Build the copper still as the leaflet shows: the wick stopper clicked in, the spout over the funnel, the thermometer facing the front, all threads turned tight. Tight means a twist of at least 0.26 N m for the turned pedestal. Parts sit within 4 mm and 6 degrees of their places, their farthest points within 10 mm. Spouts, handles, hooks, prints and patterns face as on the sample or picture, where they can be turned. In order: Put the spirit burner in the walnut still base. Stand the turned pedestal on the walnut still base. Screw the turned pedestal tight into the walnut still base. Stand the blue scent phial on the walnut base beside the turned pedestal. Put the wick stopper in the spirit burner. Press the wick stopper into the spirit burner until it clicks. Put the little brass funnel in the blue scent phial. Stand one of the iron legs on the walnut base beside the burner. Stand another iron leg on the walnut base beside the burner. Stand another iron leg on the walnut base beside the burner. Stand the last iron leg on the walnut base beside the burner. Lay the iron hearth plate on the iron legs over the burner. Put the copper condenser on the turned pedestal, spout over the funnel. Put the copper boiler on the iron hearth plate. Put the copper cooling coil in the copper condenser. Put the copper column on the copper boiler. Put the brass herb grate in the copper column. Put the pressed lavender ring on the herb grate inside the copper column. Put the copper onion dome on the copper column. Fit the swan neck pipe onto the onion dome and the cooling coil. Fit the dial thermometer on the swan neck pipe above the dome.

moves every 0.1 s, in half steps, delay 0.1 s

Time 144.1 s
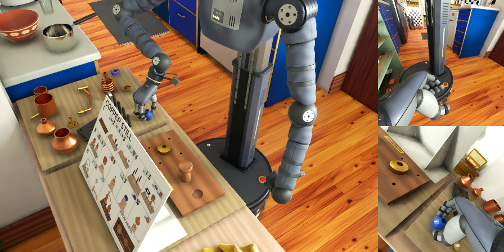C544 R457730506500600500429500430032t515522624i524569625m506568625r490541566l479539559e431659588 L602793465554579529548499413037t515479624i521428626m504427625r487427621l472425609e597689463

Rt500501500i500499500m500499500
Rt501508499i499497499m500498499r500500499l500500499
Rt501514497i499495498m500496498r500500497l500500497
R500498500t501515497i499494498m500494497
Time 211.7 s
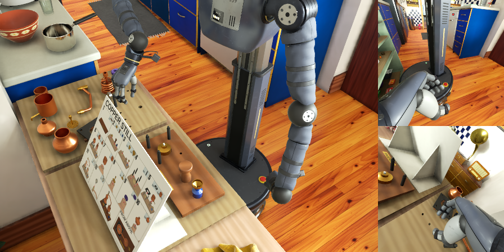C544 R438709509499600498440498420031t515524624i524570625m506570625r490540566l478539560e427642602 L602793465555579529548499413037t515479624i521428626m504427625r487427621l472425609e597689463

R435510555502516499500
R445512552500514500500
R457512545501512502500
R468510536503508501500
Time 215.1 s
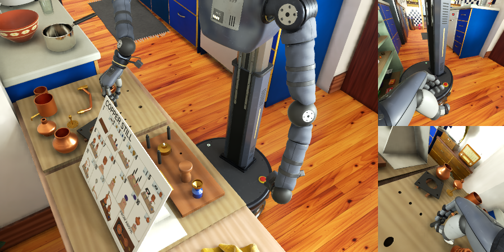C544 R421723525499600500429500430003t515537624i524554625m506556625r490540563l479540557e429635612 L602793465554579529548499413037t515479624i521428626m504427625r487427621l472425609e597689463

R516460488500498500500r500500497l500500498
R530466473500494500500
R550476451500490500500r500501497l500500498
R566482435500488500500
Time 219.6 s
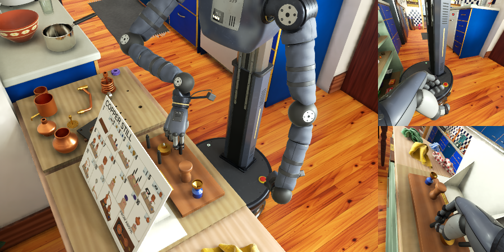C544 R493721455498600495478495403003t515537624i523554625m506556625r490543556l478541551e444669541 L602793465554579529548499413037t515479624i521428626m504427625r487427621l472425609e597689463

R500502500503500501500t500512496i499493498m500494497
Rt500504499i500498499m500498499
Rt500499500i500501500m500501500
Rt500498500i499502500m500502500
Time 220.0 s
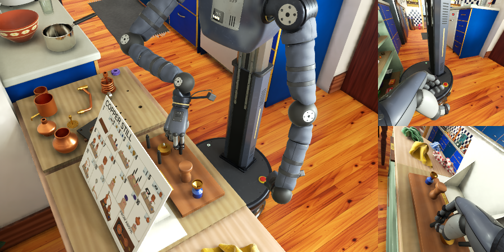C544 R493721455498600496478496403004t515537624i524555626m506556625r490543556l478541551e444669540 L602793465554579529548499413037t515479624i521428626m504427625r487427621l472425609e597689463

Rt500497500i500503500m500503500
Rt500496500i500504500m500504500
Rt500488500i500515499m500514500r500498503l500499502
Rt500486500i500518499m500516500r500499503l501498506
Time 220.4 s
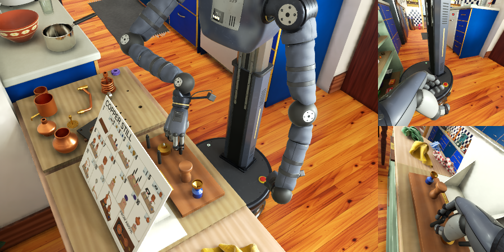C544 R493721455498600497478496403013t515532624i524559626m506561625r490543556l478541551e444669540 L602793465554579529548499413037t515479624i521428626m504427625r487427621l472425609e597689463

Ri500513500m500512500r500498507
Rm500505500r500500504l500500502
Rr500500504l500500502
Ri500499500r500500502
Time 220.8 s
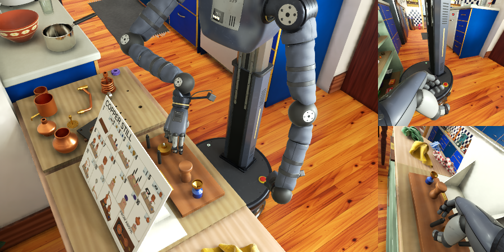C544 R493721455498600497478496403040t515520624i524575625m506575625r490541563l478540557e444669541 L602793465554579529548499413037t515479624i521428626m504427625r487427621l472425609e597689463

Rr500500502
Rr500500502l500500501
R500496500l500500501
R500476500r500499501
R498454501
R490446506500502500500l501500501
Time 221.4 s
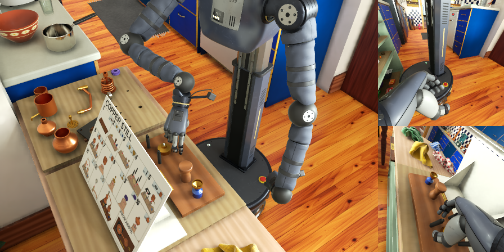C544 R493719455498600496478496403040t515519624i524574625m506575625r490541566l478539559e444669540 L602793465554579529548499413037t515479624i521428626m504427625r487427621l472425609e597689463

R480448517502506499500
R452458533504510500500e465476528
R427472549504512500500e452470552
R411486558503514498500e453474573
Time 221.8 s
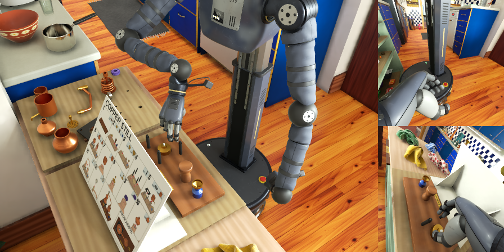C544 R488708459498600498473497404040t515519624i524574625m506575625r490540566l479539560e439664543 L602793465554579529549499413037t515479624i521428626m504427625r487427621l472425609e597689463

R408498560505518497500e459476579
R408506557506520499500e465476577
R409510555506520499500e471476576
R406516554507520496500e477474574
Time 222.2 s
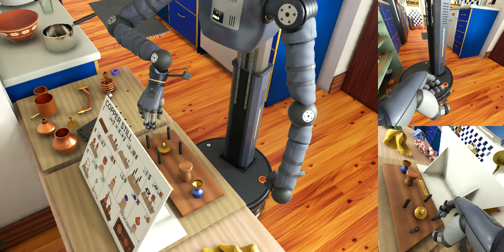C544 R468707471499600501461501408040t515519624i524574625m506575625r490540566l479539560e429659559 L602793465555579529548499413037t515479624i521428626m504427625r487427621l472425609e597689463

R404520550507522496500
R403526549505522497500
R406530545505522497500
R405532541507522496500
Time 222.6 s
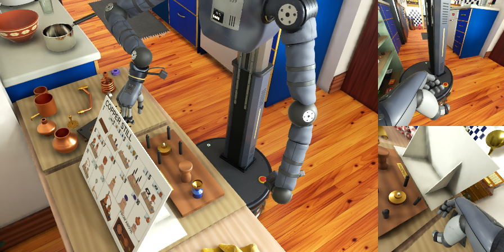C544 R447711483502600505447506415040t515519624i524574625m506575625r490540566l479539560e426654575 L602793465555579529549499413037t515479624i521428626m504427625r487427621l472425609e597689463

R407534535505520497500
R413534526503518498500e496486521
R425532519503516498500e496488509
R439528511503512498500
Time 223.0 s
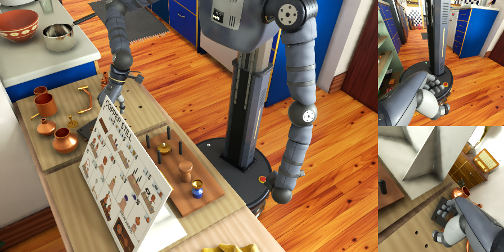C544 R428718491506599509435511425040t515519624i524574625m506575625r490540566l479539560e425650583 L602793465554579529548499413037t515479624i521428626m504427625r487427621l472425609e597689463

R452522506502508499500
R473512502
R491504501500502500500
hold
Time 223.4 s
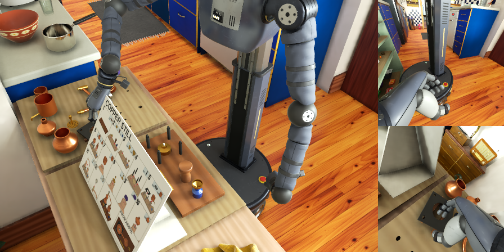C544 R417723492508599510431513429040t515519624i524574625m506575625r490540566l479539560e425650583 L602793465555579529548499413037t515479624i521428626m504427625r487427621l472425609e597689463

hold
R502516499t500502500i500498500m500498500
R501534497498498501500t501504500l500500499
R499536498t500502500l500499500
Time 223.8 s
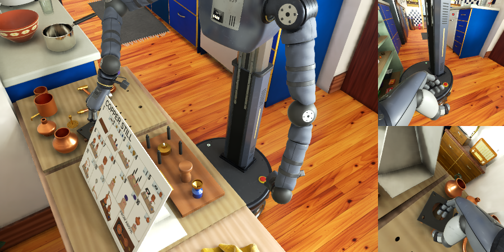C544 R417724492508599510430513429039t515520624i524574625m506574625r490540566l479539560e425651583 L602793465554579529548499413037t515479624i521428626m504427625r487427621l472425609e597689463

R500528500t501505500i499497500m500498500l500500499
R501516502t500499500i499500500m500501500l500500501
Ri500501500m500500501
R500500500
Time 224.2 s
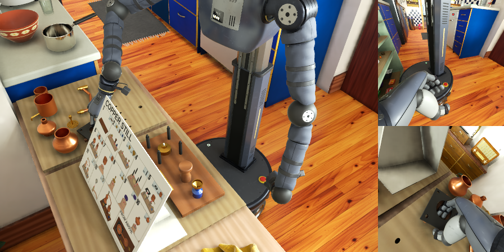C544 R417731492508599509431512429033t515524624i523571625m506572625r490540566l479539559e426653582 L602793465554579529548499413037t515479624i521428626m504427625r487427621l472425609e597689463

Rm500499500
Rt500503501i500496500m500495500l500500499
Ri500495500m500494500
Rt500504500i500495500m500495500
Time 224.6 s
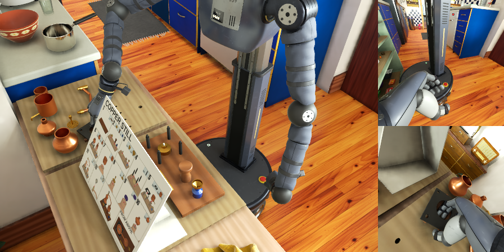C544 R417731492508599509431512429033t515522624i524570625m506570626r490540566l478539560e426653582 L602793465555579529548499413037t515479624i521428626m504427625r487427621l472425609e597689463

Rt500505500i500495500m500494500
Rt500505500i500495500m500494500
Rt500501500i500499500m500499500
Rt501515496i499494498m500493497r500500499l501500499
Rt503530488i498487495m499487493r500500497l501500497
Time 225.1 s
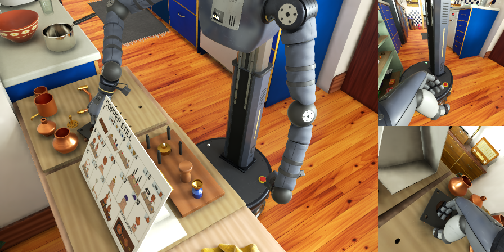C544 R417731492508599509431512429025t515525625i524566626m506565626r490540566l478539559e426653582 L602793465554579529548499413037t515479624i521428626m504427625r487427621l472425609e597689463

Rt505540482i498481493m499481490
Rt504538483r500500497l501500497
Ri498481493m499480490r500500497
Rt504538482l500500498
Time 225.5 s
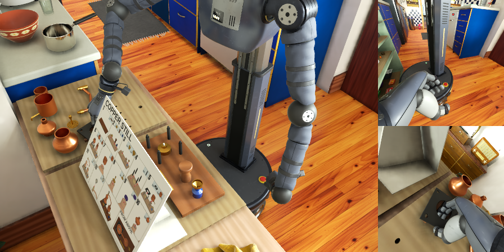C544 R417731492508599509431512429021t516528624i524564625m508564625r490540562l479539556e426653582 L602793465554579529548499413037t515479624i521428626m504427625r487427621l472425609e597689463

Ri497482494m497480491r500500497l500500498
hold
Rr500501497l500501498
R500496500
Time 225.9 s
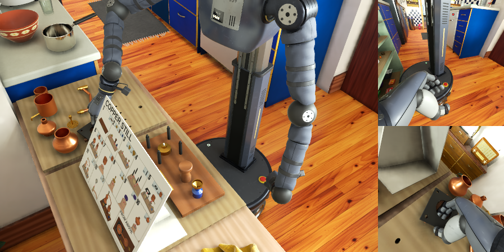C544 R417731492508599509431512429021t515528624i524564625m506565625r490540559l479539554e426653582 L602793465554579529548499413037t515479624i521428626m504427625r487427621l472425609e597689463

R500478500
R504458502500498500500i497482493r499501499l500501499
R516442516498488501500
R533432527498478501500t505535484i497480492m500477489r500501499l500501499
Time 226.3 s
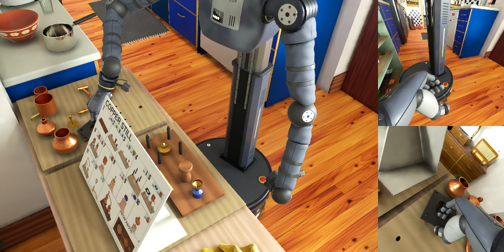C544 R418725493508599509432512428020t515530623i523565626m505566626r490541557l478541552e425652583 L602793465555579529548499413037t515479624i521428626m504427625r487427621l472425609e597689463

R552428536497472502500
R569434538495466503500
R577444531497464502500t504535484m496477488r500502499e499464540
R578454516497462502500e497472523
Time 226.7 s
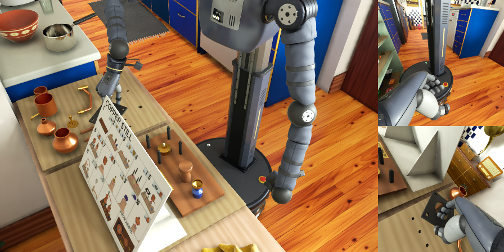C544 R430711500504600508450509414020t515530623i523565625m510566626r490542556l478542551e424644594 L602793465555579529548499413037t515479624i521428626m504427625r487427621l472425609e597689463

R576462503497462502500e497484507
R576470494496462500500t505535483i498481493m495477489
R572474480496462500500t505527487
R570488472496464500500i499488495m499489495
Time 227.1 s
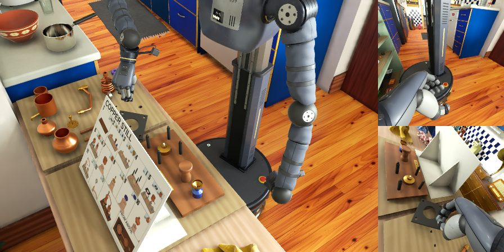C544 R446703500501600506476506403000t516549617i522555623m505551620r490543556l478542551e424640596 L602793465555579529548499413037t515479624i521428626m504427625r487427621l472425609e597689463

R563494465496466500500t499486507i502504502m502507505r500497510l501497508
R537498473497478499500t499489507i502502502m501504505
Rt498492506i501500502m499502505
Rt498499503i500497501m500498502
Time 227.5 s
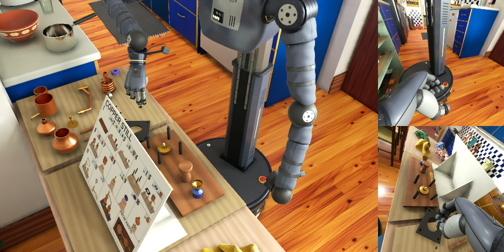C544 R456702494499600504496504400000t516541623i524558625m506553624r490540565l479539558e423643589 L602793465554579529548499413037t515479624i521428626m504427625r487427621l472425609e597689463

R499500503500500500500t499500500i500499500m500502500
R492518502t500488500i500509500m500514500
R481542504497498499500t500479500i500517500m500522500
R474562507497496499500t500481500i500516500m500518500
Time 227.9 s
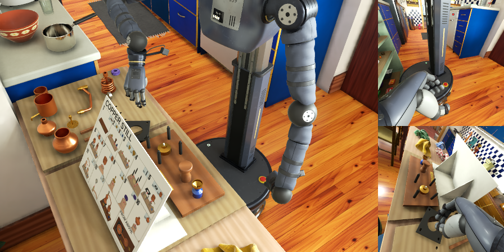C544 R455705495499600504496504400011t515535625i524561626m506561625r490540566l479539559e423643589 L602793465554579529548499413037t515479624i521428626m504427625r487427621l472425609e597689463

R468572510497494499500
R468570510497494499500
R473564509496496500500
R481554507497496499500
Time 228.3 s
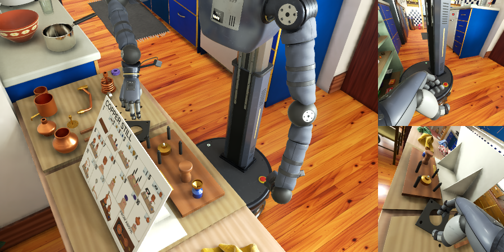C544 R449720496500600502500502400039t515520624i524574625m506574625r490540566l479539559e425646592 L602793465554579529548499413037t515479624i521428626m504427625r487427621l472425609e597689463

R484544505497498499500
R490528503
R497512502
hold
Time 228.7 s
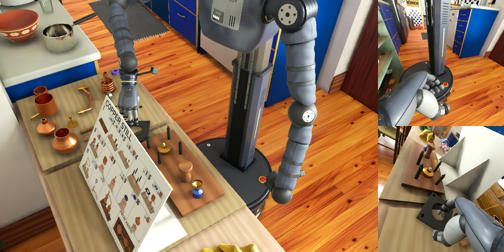C544 R446728497500600500502500400040t515520624i524574625m506574625r490540566l479539559e426648593 L602793465554579529548499413037t515479624i521428626m504427625r487427621l472425609e597689463

hold
Ri500501500
Rt500495501i499507501m499494497
Rt500485502i496517502m499481485
Rt500475500i494524500m499471466
Rt500475498i493523497m500477460
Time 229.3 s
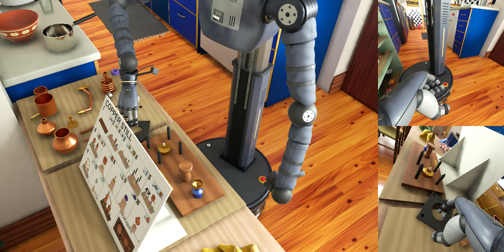C544 R446728497500600500502500400046t515513626i523583627m506566620r490540566l479539559e426649593 L602793465555579529548499413037t515479624i521428626m504427625r487427621l472425609e597689463

Rt500483497m501490468
Ri497506498m501498486
Rm501499494
Rm500500497
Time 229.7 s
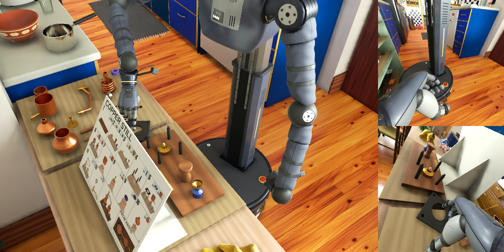C544 R446728497500600500502500400070t515489623i516605624m506543578r490540566l479539559e426649593 L602793465554579529548499413037t515479624i521428626m504427625r487427621l472425609e597689463

Rt500510501i499494501
Rt500516501i500489502
Rt500515498i500486500
Rt500511493i500487494
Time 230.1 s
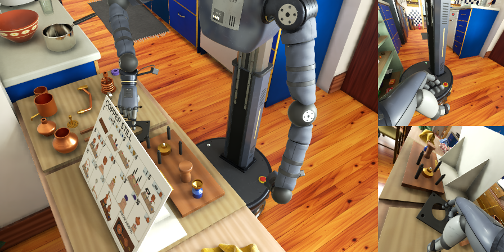C544 R446728497500600500502500400059t515497624i515599625m506543575r490540566l479539559e426649593 L602793465554579529548499413037t515479624i521428626m504427625r487427621l472425609e597689463

Rt501512485i500488488
Rt501510485i501488484
Rt501511490i501490489
Rt500506495i501495494
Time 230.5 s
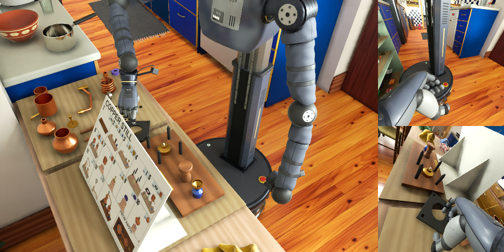C544 R446728497500600500502500400033t516514611i515580613m506543575r490540566l479539559e426649593 L602793465554579529548499413037t515479624i521428626m504427625r487427621l472425609e597689463

hold
Rt500500499i500498499
Rt500505499i501493498m500500498r500500499l500501499
Rt500501500i500498500m500500499r500500501l500501501
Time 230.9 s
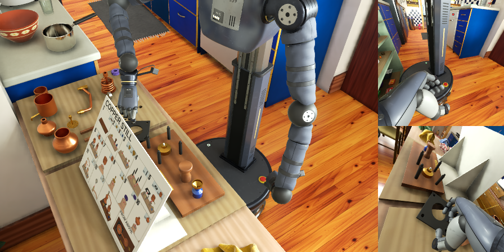C544 R446728497500600500502500400024t516520606i516574607m506543575r490540566l479539559e426649593 L602793465554579529548499413037t515479624i521428626m504427625r487427621l472425609e597689463

Rt501505499i501495499m500500499r500500499l500501500
Rt500497501i499502501r499500500
Rt500498501m500500501r500500501l500499500
Rt500498501r500500501l500499501
hold
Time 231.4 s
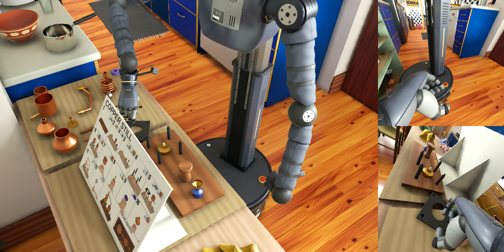C544 R446728497500600500502500400021t516521606i517571607m506543573r490540565l479539559e426649593 L602793465554579529548499413037t515479624i521428626m504427625r487427621l472425609e597689463

hold
R499520498
R497540499500498500500
R497542499
R497532499500500500500
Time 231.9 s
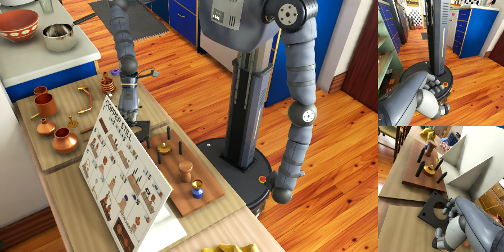C544 R446732497500600500502500400021t516521607i517572607m506543574r490540566l478539560e427650592 L602793465554579529548499413037t515479624i521428626m504427625r487427621l472425609e597689463

R500520500
hold
hold
hold
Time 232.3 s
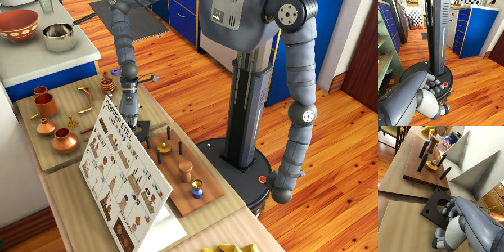C544 R446737497500600500502500400021t516521607i517572607m506543574r490540566l478539560e428653591 L602793465554579529548499413037t515479624i521428626m504427625r487427621l472425609e597689463

R500500500
R500502500
R500504500
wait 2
Rt501505500i501496501
hold
Ri501496501
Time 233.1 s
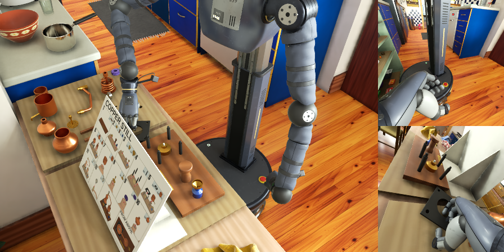C544 R445737497500600500502500400021t517522606i517572607m506543574r490540566l478539560e428653591 L602793465554579529548499413037t515479624i521428626m504427625r487427621l472425609e597689463

Rt500502500i500495500
Ri500495500
Rt499497500i500495500
Ri501495500
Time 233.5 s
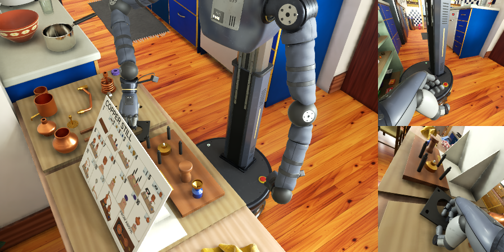C544 R445737497500600500502500400013t517526606i517566607m506543574r490540566l478539560e428653591 L602793465554579529548499413037t515479624i521428626m504427625r487427621l472425609e597689463

Rt500502499i500497499l501500499
Rt501512496i501491496m500500497r500500497l501501498
Rt502519493i503486492l501500497
Rt502518492i503484491m500500497r500500497l501500497
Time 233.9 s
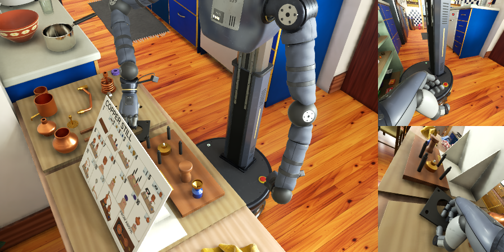C544 R446737497500600500502500400012t517526606i518564607m506543574r490540565l479539559e428653591 L602793465554579529548499413037t515479624i521428626m504427625r487427621l472425609e597689463

Rt502520492i503482491m500500497r500500497
R500504500i504482490m500500497r500500497l501500497
Rm500500497r500500497
R501502502m500500497r500500497l500500498
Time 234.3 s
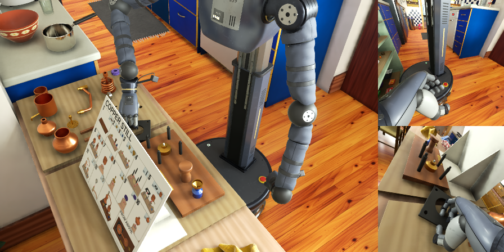C544 R445737497500600500502500400011t517528607i522564608m506543569r490540561l480539556e428653591 L602793465554579529548499413037t515479624i521428626m504427625r487427621l472425609e597689463

Rt504519491m500500497r500501497l500500498
hold
Rm500500497l500501499
Rm500501498r499501498l500501499
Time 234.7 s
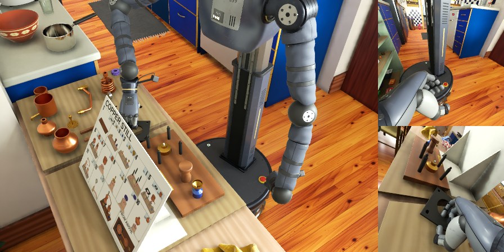C544 R446737497500600500502500400011t516528607i517564608m506543566r491541558l479539553e428653591 L602793465554579529548499413037t515479624i521428626m504427625r487427621l472425609e597689463

hold
hold
R498500501m500501499r500502499l500501499
R498496501
R499492503
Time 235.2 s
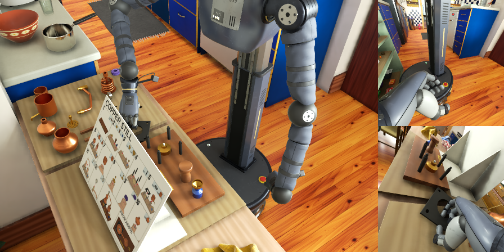C544 R446737497500600500502500400012t517528607i518564608m506545563r490542556l478541551e428653591 L602793465554579529548499413037t515479624i521428626m504427625r487427621l472425609e597689463

R499486503
R498480501
R500478500
R501480502i504480487l500501500
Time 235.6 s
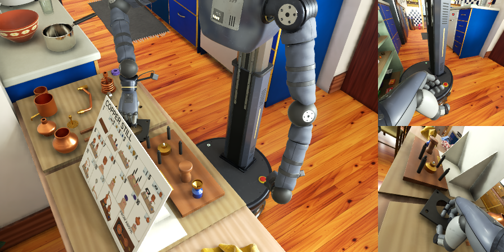C544 R445734498500600500502500400012t517528607i518565609m506545563r490543556l478541551e427652592 L602793465555579529548499413037t515479624i521428626m504427625r487427621l472425609e597689463

R501480502
hold
R500492500
hold
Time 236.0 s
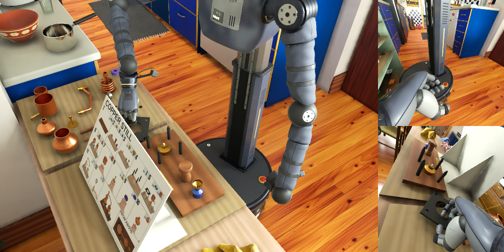C544 R445731498500600501502501400011t517529606i518565610m506545563r490543556l478542551e427650593 L602793465555579529548499413037t515479624i521428626m504427625r487427621l472425609e597689463

hold
R502504499t501517493i504479485
R502510499
R502514499
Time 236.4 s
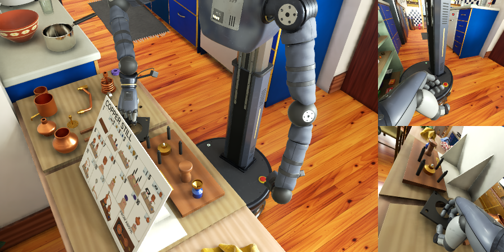C544 R446732498500600500502500400011t517529606i519565610m506545563r490543556l478542551e427650592 L602793465555579529548499413037t515479624i521428626m504427625r487427621l472425609e597689463

R500514500
R502514499
R502512499
R499508498t503519490i502481487
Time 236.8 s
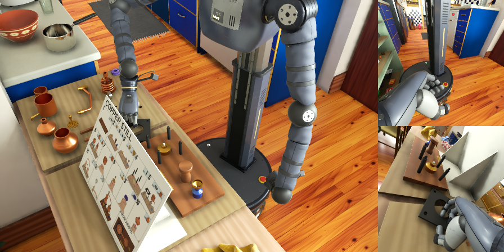C544 R446735497500600500502500400012t516528608i520564608m506545563r490543556l478542551e427652592 L602793465555579529548499413037t515479624i521428626m504427625r487427621l472425609e597689463

R500506500
R500504500
hold
R498502501i504482489
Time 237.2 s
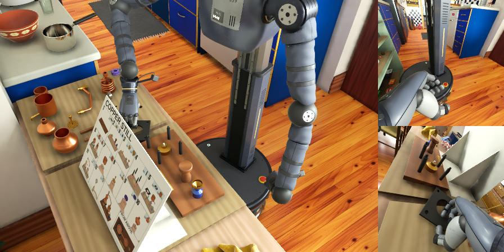C544 R446736497500600500502500400012t517527608i518564608m506545563r490543556l478542551e428653591 L602793465554579529548499413037t515479624i521428626m504427625r487427621l472425609e597689463

hold
R500498500
hold
hold
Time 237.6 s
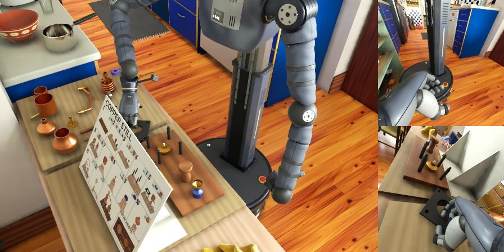C544 R446736497500600500502500400012t518527608i518564608m506545563r490543556l478542551e428653591 L602793465554579529548499413037t515479624i521428626m504427625r487427621l472425609e597689463

hold
R500498500
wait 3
Rt501519490i504483490
R500500500t500510496i501491496
Rt500499500i500499500
Rt500498500i500502500
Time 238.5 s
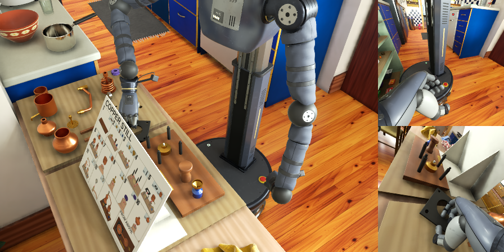C544 R446736497500600500502500400012t518527608i518564608m506545563r490543556l478542551e428653591 L602793465554579529548499413037t515479624i521428626m504427625r487427621l472425609e597689463

Rt500497500i500503500
Rt499496501i499505500
Rt499494499i499508500m500499503r500498502l500499502
Rt499496499m500499506r500499504l501498503
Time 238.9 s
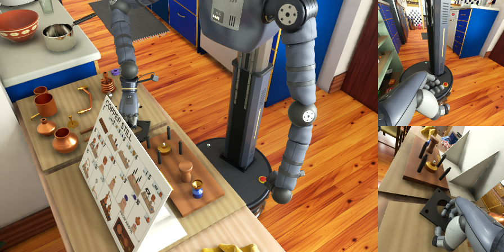C544 R446736497500600500502500400017t517524608i517567608m506545563r490543556l478542551e428653591 L602793465555579529548499413037t515479624i521428626m504427625r487427621l472425609e597689463

Rt500499498r500497504l501498506
Rm500500506r500499505l500499503
Rm500500505r500500504l500500502
R500498500m500500505r500500504l500500502
